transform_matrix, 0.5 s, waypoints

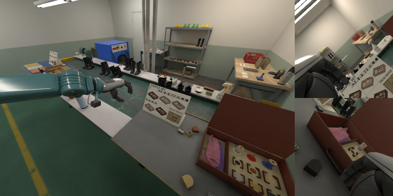R 75 -489 121, 3 -1 -100, 96 -26 3, 49, tips 15 15 124, 21 79 126, 4 79 125. L 500 108 474, 31 -28 -91, -66 62 -42, 41, tips 15 -19 124, 21 -75 125, 4 -75 125. Base. Head 0 37. Camera 102 0 762, 80 0 -60, 0 -100 0
right matrix: 0.264 0.964 0.031 0.075 0.964 -0.264 -0.007 -0.489 0.002 0.032 -0.999 0.121; gripper: 0.049; thumb: 0.015 0.015 0.124; index: 0.021 0.079 0.126; middle: 0.004 0.079 0.125
left matrix: -0.680 -0.663 0.313 0.500 -0.733 0.619 -0.281 0.108 -0.008 -0.421 -0.907 0.474; gripper: 0.041; thumb: 0.015 -0.019 0.124; index: 0.021 -0.075 0.125; middle: 0.004 -0.075 0.125
base: 0.000 0.000 0.000
head: 0.001 0.649

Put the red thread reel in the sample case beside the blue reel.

right matrix: 0.231 0.973 0.032 0.063 0.973 -0.231 -0.006 -0.483 0.002 0.032 -0.999 0.104
left matrix: -0.680 -0.663 0.313 0.500 -0.733 0.619 -0.281 0.108 -0.007 -0.421 -0.907 0.474; gripper: 0.042; thumb: 0.016 -0.019 0.124
head: 0.003 0.648
